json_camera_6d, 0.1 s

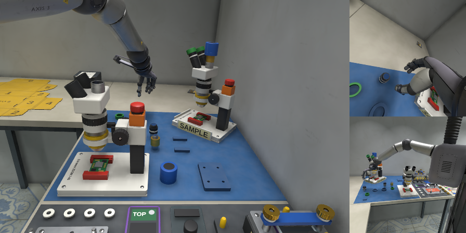R -123 -98 915, -21 86 47, 49 -32 81, 44, tips 13 11 105, 20 67 105, 5 67 105, -8 34 55. Base. Camera 413, 7 -91 -42
{"arm": {"position": [-0.123, -0.098, 0.915], "rotation": [-0.847, -0.402, 0.349, 0.487, -0.322, 0.812], "gripper": 0.044, "thumb": [0.013, 0.011, 0.105], "index": [0.020, 0.067, 0.105], "middle": [0.005, 0.067, 0.105], "ring": [-0.008, 0.034, 0.055]}, "base": [0.000, 0.000, 0.000]}

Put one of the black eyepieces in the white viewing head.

{"arm": {"position": [-0.151, -0.081, 0.937], "rotation": [-0.870, -0.395, 0.296, 0.439, -0.345, 0.830], "gripper": 0.044, "thumb": [0.013, 0.011, 0.104], "index": [0.020, 0.067, 0.105], "middle": [0.005, 0.067, 0.105], "ring": [-0.008, 0.034, 0.056]}, "base": [0.000, 0.000, 0.000]}
